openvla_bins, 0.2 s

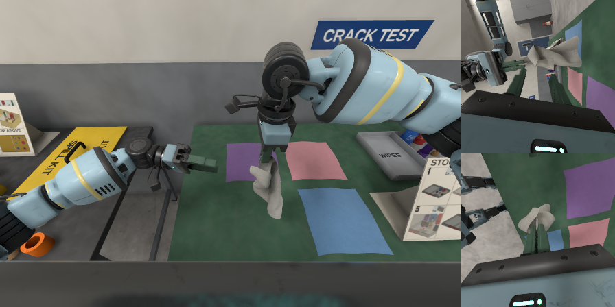R 86 8 434, -1 69 72, 0 -72 69, 3. L -49 36 481, 98 17 -8, 1 36 93, 47. Base. Head 0 46. Camera 641, 0 -70 -72

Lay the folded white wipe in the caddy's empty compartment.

128 128 128 128 128 128 0 150 129 125 127 128 128 108 128 128 128 128 128
